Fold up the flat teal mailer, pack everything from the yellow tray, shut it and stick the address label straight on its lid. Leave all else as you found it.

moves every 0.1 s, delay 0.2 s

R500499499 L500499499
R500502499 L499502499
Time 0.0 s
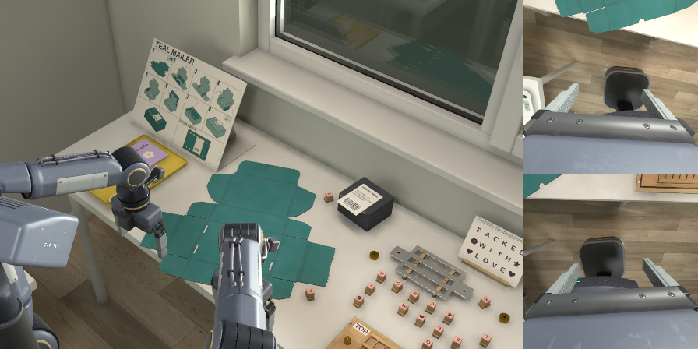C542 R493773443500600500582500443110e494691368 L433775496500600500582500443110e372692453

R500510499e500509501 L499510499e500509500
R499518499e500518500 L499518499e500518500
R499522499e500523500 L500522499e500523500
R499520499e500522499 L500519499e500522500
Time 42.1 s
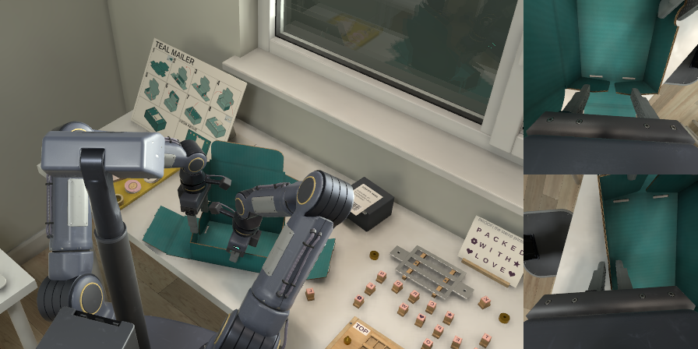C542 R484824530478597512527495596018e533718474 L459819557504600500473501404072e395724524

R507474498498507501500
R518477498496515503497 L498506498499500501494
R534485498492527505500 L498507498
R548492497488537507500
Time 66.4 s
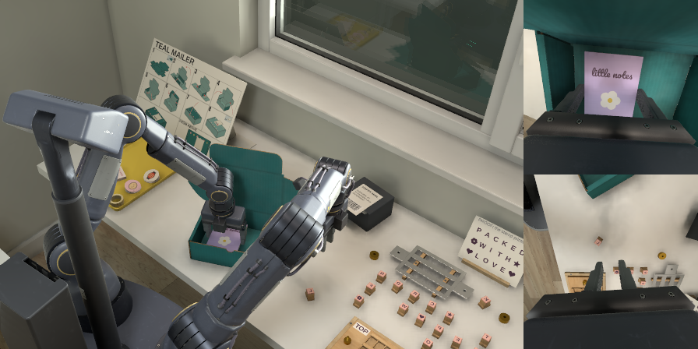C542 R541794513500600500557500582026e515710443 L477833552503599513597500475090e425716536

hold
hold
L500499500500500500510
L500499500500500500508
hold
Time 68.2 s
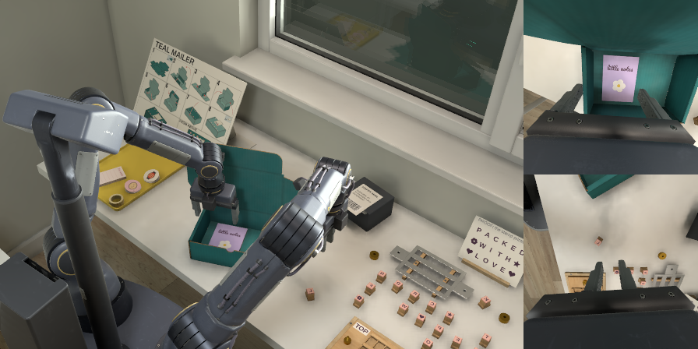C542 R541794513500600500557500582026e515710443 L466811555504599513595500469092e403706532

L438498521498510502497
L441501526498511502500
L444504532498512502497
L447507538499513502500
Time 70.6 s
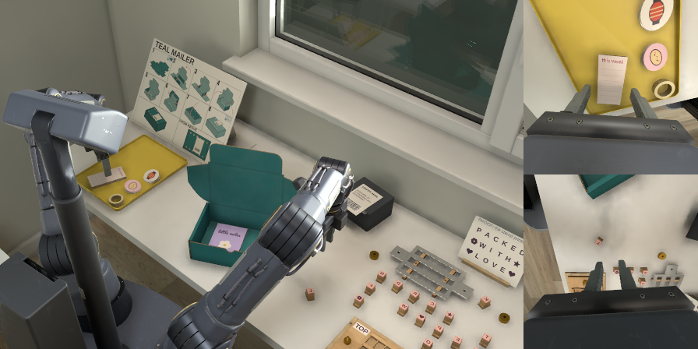C542 R541794513500600500557500582026e515710443 L380827620500600500546499411070e372724556

L500518499
L499514499
L500507499
L500501499
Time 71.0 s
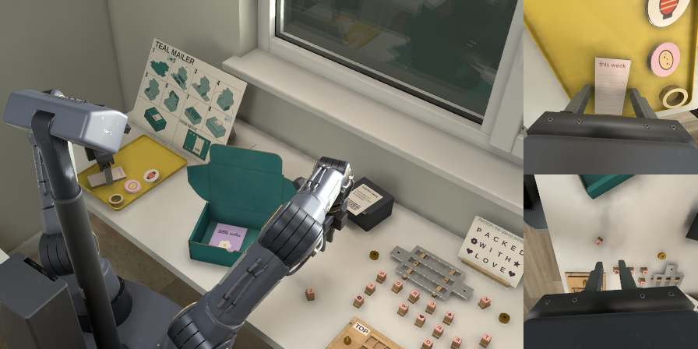C542 R541794513500600500557500582026e515710443 L380835620500600500545500411070e372727560

hold
L500498499501500499482
hold
L500499499500500500500
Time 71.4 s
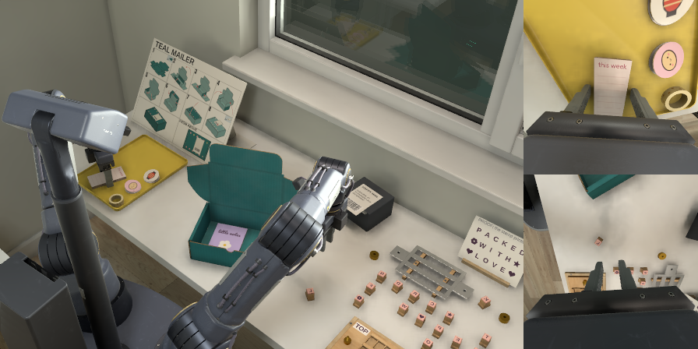C542 R541794513500600500557500582026e515710443 L380835620500600500545500411070e372727560

hold
hold
hold
hold
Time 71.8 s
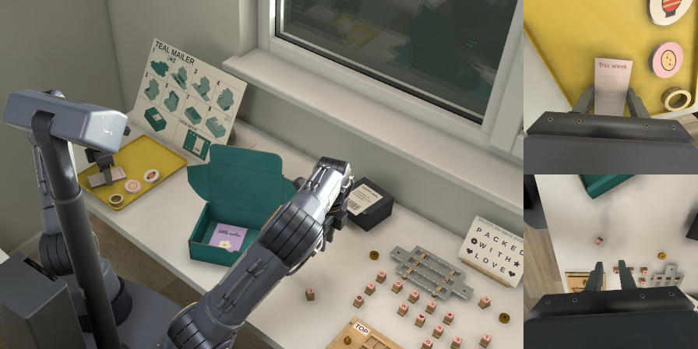C542 R541794513500600500557500582026e515710443 L380835620500600500545500411055e372727560

L500499500500500500496
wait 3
L500486499
L501473497500499500500
L508467490500497500500
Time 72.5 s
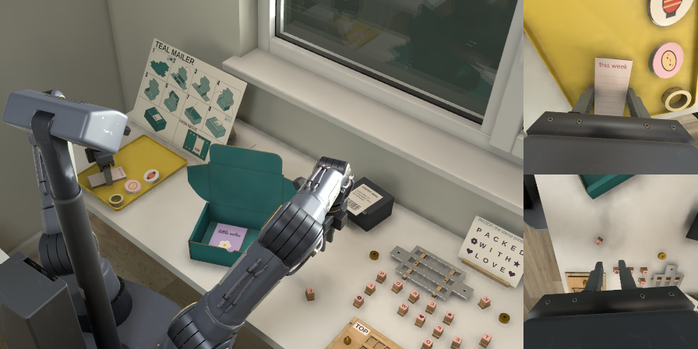C542 R541794513500600500557500582026e515710443 L380835620500600500545500411054e372726559

L517471480500493500500
L530477468500489500500
L539484458500485500500
L543487453500483500500
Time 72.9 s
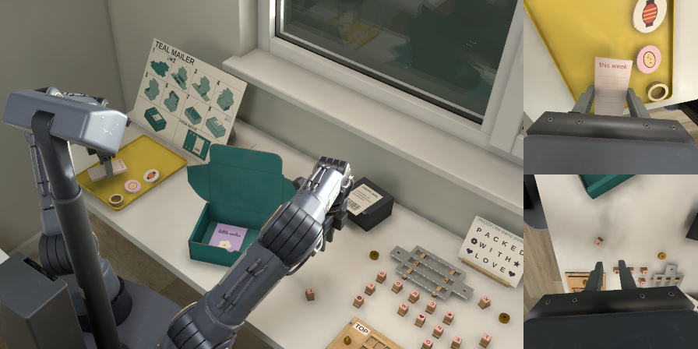C542 R541794513500600500557500582026e515710443 L385823615500600500552500414054e374717550

L544487452500483500500
L544487451499483500500
L544487452499483500500
L544487452500483499500
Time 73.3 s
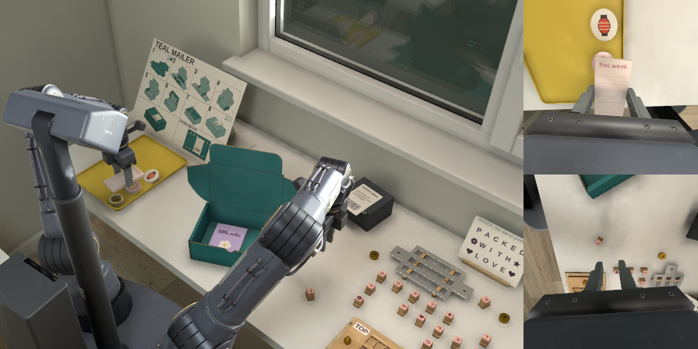C542 R541794513500600500557500582026e515710443 L406816592500600501573501432054e377709538

L544487453500483499500
L547487453499483500500
L550489456499484500500
L555492463500487500500
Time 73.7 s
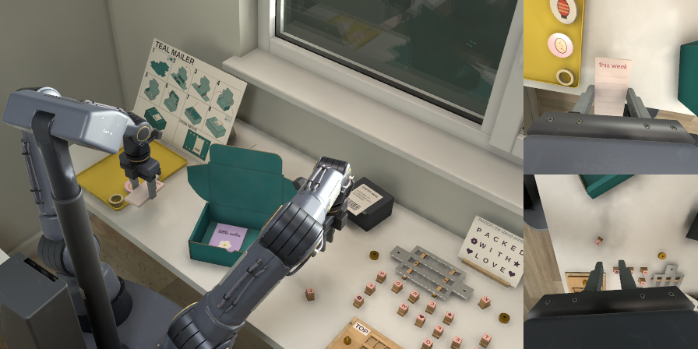C542 R541794513500600500557500582026e515710443 L423812575500600501586500449054e380705531

L559495470500490499500e529503510
L560499477499493499500
L563501480499495499500
L564501482500496499500
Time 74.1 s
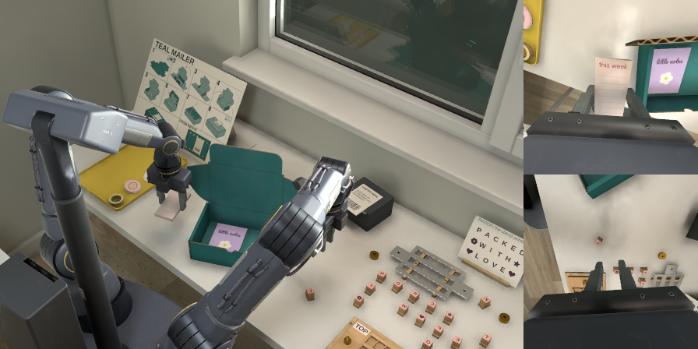C542 R541794513500600500557500582026e515710443 L447809560500600500594501465054e392705533

L564501483500497500500
R499499499 L564501483500497500500
L563502483500496499500
L557504484501497499500
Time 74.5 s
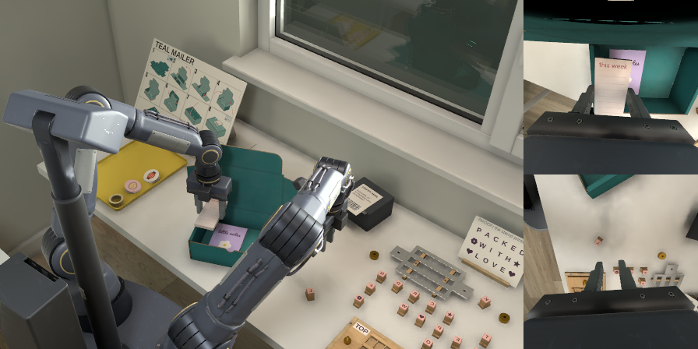C542 R541794513500600500557500582026e515710443 L478810552499600499596501470054e413711536

L548509487501497499500
L530523492500498499500
L513537497
L502545500
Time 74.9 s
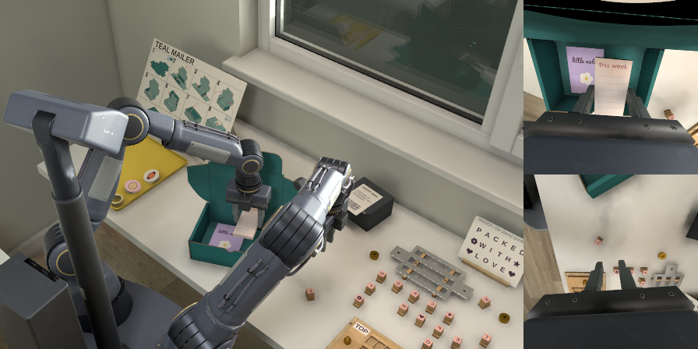C542 R541794513500600500557500582026e515710443 L497813547499600500597501474054e431719535

L499544501
L498533500
L498522500
L499509500
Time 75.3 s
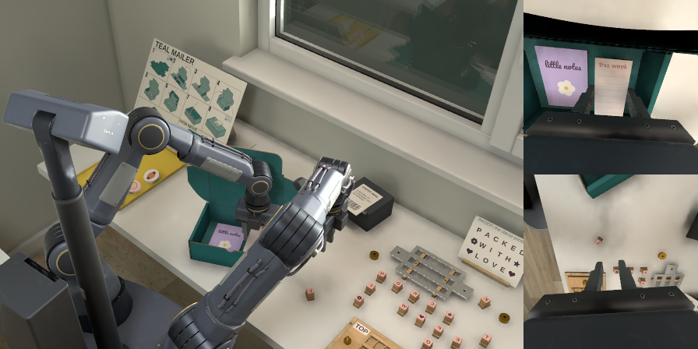C542 R541794513500600500557500582026e515710443 L499832547500600500597500475054e438726537

hold
L499499500
hold
hold
hold
L498499500
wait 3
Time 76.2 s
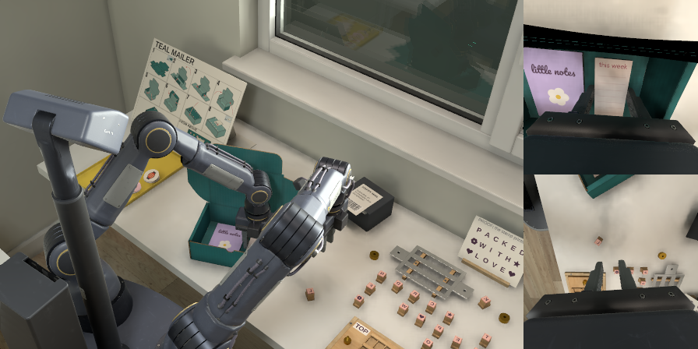C542 R541794513500600500557500582026e515710443 L499836547500600500597500475054e439727537

L499499500500500500510
L499499500500500500508
hold
hold
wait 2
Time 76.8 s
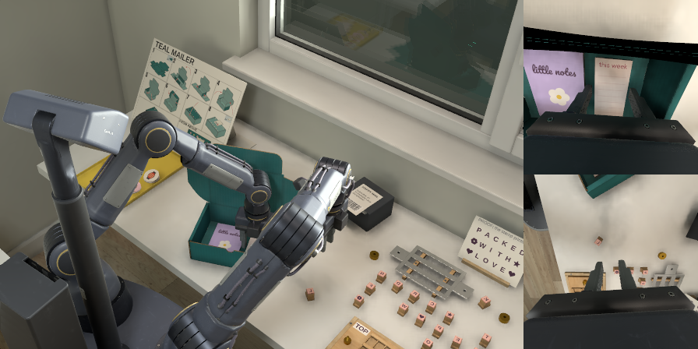C542 R541794513500600500557500582026e515710443 L499835547500600500597500475062e439727537

L499492500
L499479500
L499464500
L499450500
